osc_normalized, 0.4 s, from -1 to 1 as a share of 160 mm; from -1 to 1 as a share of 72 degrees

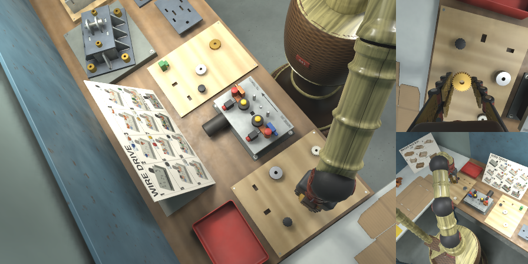R 586 333 73, 0 1 -100, 11 -99 -1, 40. Camera 776 287 1007, -11 -33 -94, -72 68 -15

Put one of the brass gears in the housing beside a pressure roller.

[-0.223, -0.483, 0.162, 0.001, 0.001, 0.074, 0.54]
